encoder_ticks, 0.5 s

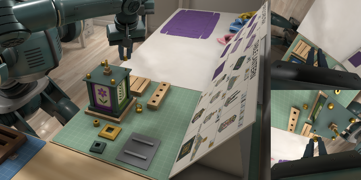R joints 125 9 -109 76 -35 81 109, 425 49 204, -22 26 -94, -77 -64 0, 14. L joints 135 61 -110 110 117 -101 -16, 381 283 201, 0 0 -100, 91 42 0, 11. Torso joints 256. Base. Camera 761 -589 563, -35 74 -57, 91 41 -3
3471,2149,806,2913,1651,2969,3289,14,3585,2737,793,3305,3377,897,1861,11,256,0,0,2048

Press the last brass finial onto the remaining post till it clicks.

3462,2153,798,2931,1640,2946,3290,7,3584,2737,793,3305,3377,897,1861,11,256,0,0,2048
